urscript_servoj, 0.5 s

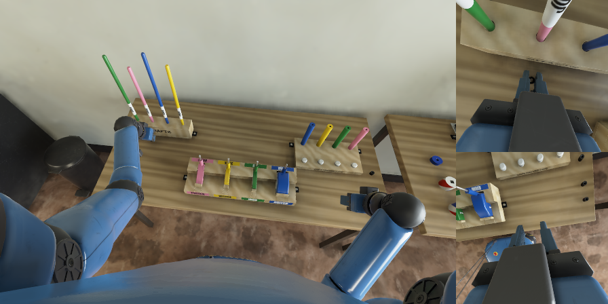R joints 33 -13 133 13 -100 -29, 378 -349 189, 41 0 -91, 1 -100 0, 34. L joints 24 28 54 12 -59 -28, 641 424 37, 42 0 -91, 0 -100 0, 14. Torso joints 641. Base. Camera 99 9 872, 52 6 -85, 11 -99 0
servoj([0.5793, -0.2262, 2.3277, 0.2329, -1.7424, -0.5019]) # right
rq_move(162) # right
servoj([0.4187, 0.4835, 0.9443, 0.2012, -1.0331, -0.4891]) # left
rq_move(218) # left
set_torso([0.641])
set_base([0.000, 0.000, 0.0000])

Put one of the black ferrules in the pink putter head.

servoj([0.2363, 0.2321, 1.5585, 0.1010, -1.3654, -0.2377]) # left
rq_move(255) # left
set_base([0.000, 0.000, 0.0001])
